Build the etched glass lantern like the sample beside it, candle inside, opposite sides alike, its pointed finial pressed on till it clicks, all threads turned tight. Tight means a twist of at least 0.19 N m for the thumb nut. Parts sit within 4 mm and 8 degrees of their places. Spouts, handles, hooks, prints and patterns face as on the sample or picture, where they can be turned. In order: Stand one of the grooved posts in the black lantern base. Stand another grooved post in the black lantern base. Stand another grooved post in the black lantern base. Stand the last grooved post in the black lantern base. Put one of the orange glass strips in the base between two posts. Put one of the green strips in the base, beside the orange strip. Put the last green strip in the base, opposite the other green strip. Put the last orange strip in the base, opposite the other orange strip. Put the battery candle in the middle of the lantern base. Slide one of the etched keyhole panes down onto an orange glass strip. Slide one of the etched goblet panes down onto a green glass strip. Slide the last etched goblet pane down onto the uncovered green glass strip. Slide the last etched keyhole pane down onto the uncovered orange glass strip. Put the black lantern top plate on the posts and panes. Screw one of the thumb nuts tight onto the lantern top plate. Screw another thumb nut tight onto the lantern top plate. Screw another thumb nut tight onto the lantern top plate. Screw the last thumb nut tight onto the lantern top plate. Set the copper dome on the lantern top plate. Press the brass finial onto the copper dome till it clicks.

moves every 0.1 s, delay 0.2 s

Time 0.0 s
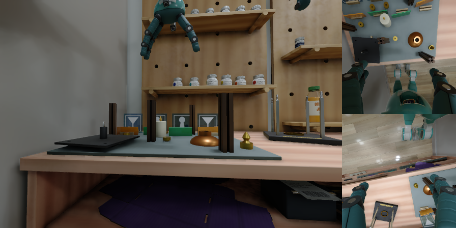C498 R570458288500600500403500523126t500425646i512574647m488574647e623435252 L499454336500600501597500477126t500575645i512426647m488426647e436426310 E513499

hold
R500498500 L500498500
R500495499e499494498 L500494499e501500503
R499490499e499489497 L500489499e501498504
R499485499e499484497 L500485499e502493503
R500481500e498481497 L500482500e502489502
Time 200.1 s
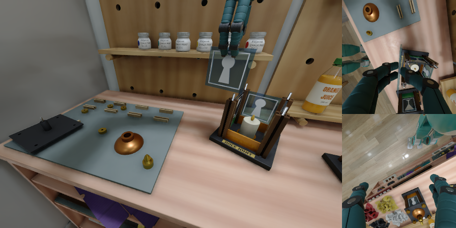C532 R585484195500600500431500572126t500425646i512574647m488574647e585438123 L537506329497600497564504577000t500509645i512493647m488493646e465463333 E545532

L528503491
L516509495
L508513498500501499500
L503515499
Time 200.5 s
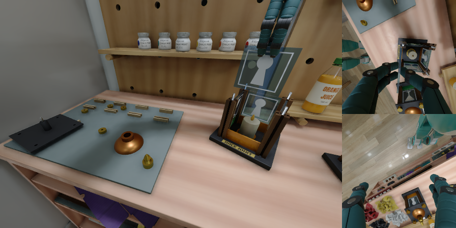C532 R585484195500600499431500572126t500425646i512574647m488574647e585438123 L554506323496600496568505573000t500509645i512493647m488493646e483460326 E545532

L501512499
L500507500
hold
hold
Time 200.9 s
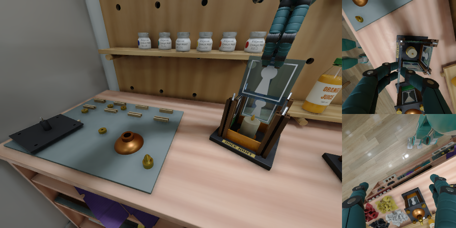C532 R585483195500600500431500572126t500425646i512574647m488574647e585438123 L556511322497600496569505572000t500509645i512493647m488493646e483463326 E545532

hold
hold
L499502499500499500500
L499505498501499500500
L499506499501499500500
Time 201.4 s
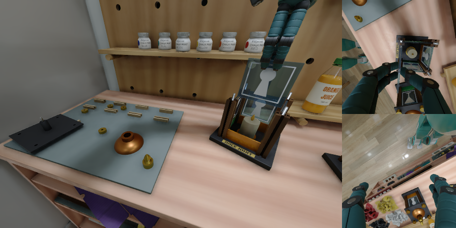C532 R585483195500600500431500572126t500425646i512574647m488574647e585438123 L556512322497600496569505572000t500509645i512493647m488493646e483463326 E545532

L499505500
L499503500
hold
hold
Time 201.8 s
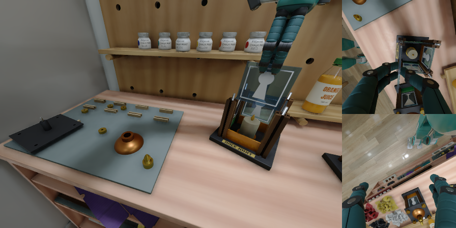C532 R585484195500600500431500572126t500425646i512574647m488574647e585438123 L555514322497600497568504573000t500509645i512493647m488493646e483464326 E545532

hold
hold
hold
L500500499
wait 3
L500502500
L501505500
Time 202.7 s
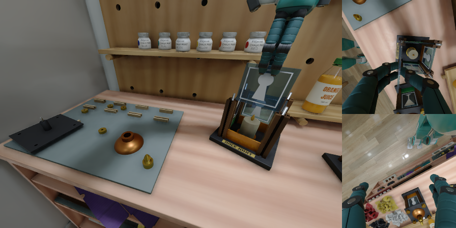C532 R585484195500600500431500572126t500425646i512574647m488574647e585438123 L555514322497600497568504573000t500509645i512493647m488493646e482464326 E545532

L501507500
L500506500
L500504500
hold
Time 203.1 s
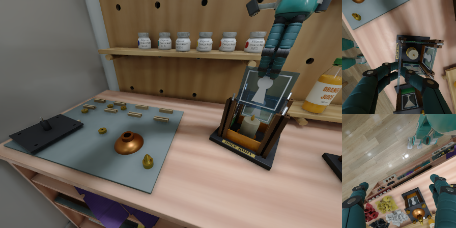C532 R585484195500600500431500572126t500425646i512574647m488574647e585438123 L555517322497600497568504573000t500509645i512493647m488493646e483465326 E545532

hold
hold
L500506500t500488494i500511495m500509496
L500513500t500489495i500510496m500508497
L499522500t500490496i500509496m500507497
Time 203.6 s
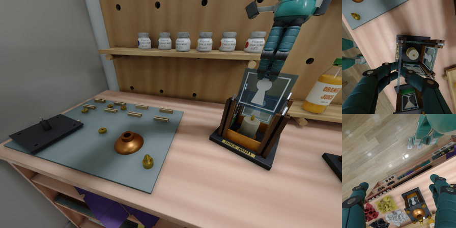C532 R585483195500600500431500572126t500425646i512574647m488574647e585438123 L555518322497600497568504573000t500509645i512493647m488493646e483466326 E545532

L499527500t500491496i500508496
L500531500m500507497
L500530500t500492496m500506497
L500527499
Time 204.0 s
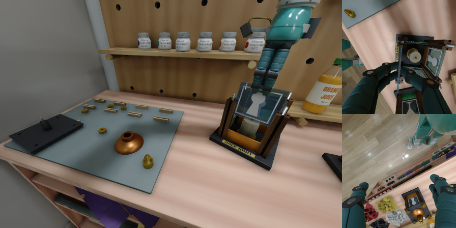C532 R585484195500600500431500572126t500425646i512574647m488574647e585438123 L555529322497600497568504573000t500509645i512493647m488493646e482472326 E545532

L500523500i500507497
L500517500t500492497m500506498
L500511500
L500505500
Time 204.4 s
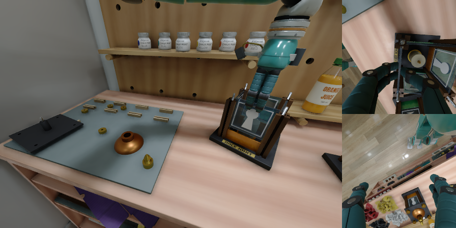C532 R585483195500600500431500572126t500425646i512574647m488574647e585438123 L555539322497600497568504573000t500510645i512493647m488492646e482477326 E545532

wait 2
Lt500494498i500505498m500504499
Lt500498499i500502499m500501499
Lt500501500i500499500m500499500
Lt500502500i500498500m500498500
Lt500503500i500497500m500497500
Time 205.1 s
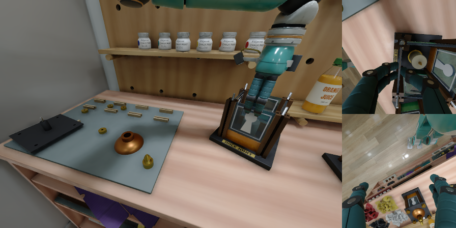C532 R585484195500600500431500572126t500425646i512574647m488574647e585438123 L555541322497600497568504573003t500511645i512491647m488491647e483477325 E545532

Lt500504500i500496500m500496500
Lt500507500i500493500m500493500
Lt500504500
hold
hold
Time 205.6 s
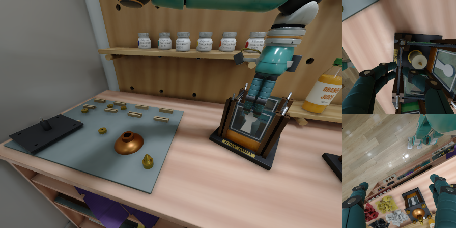C532 R585483195500600500431500572126t500425646i512574647m488574647e585438123 L555541322497600497568504573015t500517645i512486647m488485647e482477325 E545532

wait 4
L500495500
L500488500
L500478500
L500473500499499500500
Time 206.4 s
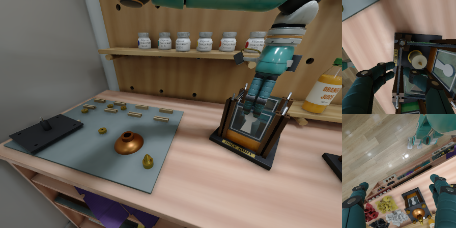C532 R585484195500600500431500572126t500425646i512574647m488574647e585438123 L555540322497600497568504573016t500517645i512484647m488483647e482477326 E545532

L500476500
L500484500500500500500
L500493500
L500497500
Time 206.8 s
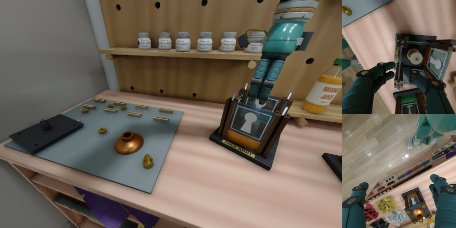C532 R585483195500600500431500572126t500425646i512574647m488574647e585438123 L555529322497600497567504574016t500517645i512484647m488483647e482472326 E545532

hold
hold
B499499500
B494497500
B488494500
